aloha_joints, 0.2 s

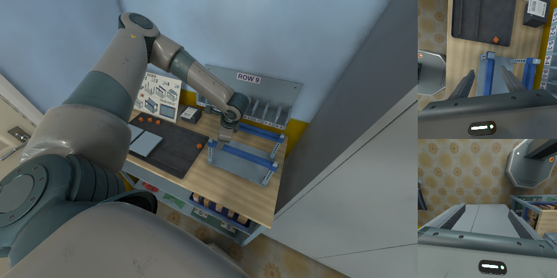R joints -4 105 -21 130 86 -62 39, 360 -496 1041, 0 0 -100, 0 100 0, 128. L joints 104 39 -125 121 74 -76 19, 538 269 1023, 15 26 -95, 89 38 24, 76. Torso joints 851. Base. Head 34 49. Camera 119 42 1574, 54 37 -75, 56 -83 0
[1.813, 0.679, -2.189, 2.118, 1.293, -1.324, 0.324, 0.60, -0.065, 1.825, -0.359, 2.274, 1.495, -1.083, 0.685, 1.00, 0.851, 0.000, 0.000, 0.000, 0.600, 0.850]

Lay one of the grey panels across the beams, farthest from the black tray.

[1.751, 0.726, -2.204, 2.181, 1.145, -1.481, 0.525, 0.60, -0.068, 1.821, -0.358, 2.273, 1.490, -1.083, 0.686, 1.00, 0.853, 0.000, 0.000, -0.001, 0.598, 0.850]
